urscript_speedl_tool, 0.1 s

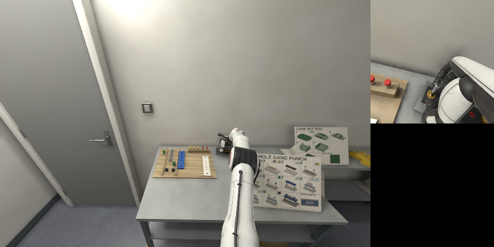R 306 723 878, -28 96 2, 23 5 97, 19, tips 24 38 154, 24 95 157, 9 62 105, -14 57 93, -30 55 84. Base. Camera 756, 0 46 89, 100 0 0

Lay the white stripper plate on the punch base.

speedl(in_tool([0.005, 0.001, -0.027, 0.00, 0.00, 0.00]), a=5)
rq_move(215)
set_thumb([-0.005, -0.025, 0.000])
set_index([-0.005, 0.032, -0.005])
set_middle([0.000, 0.000, 0.000])
set_ring([0.000, 0.000, 0.000])
set_little([0.000, 0.000, 0.000])
set_base([0.000, 0.000, 0.00])
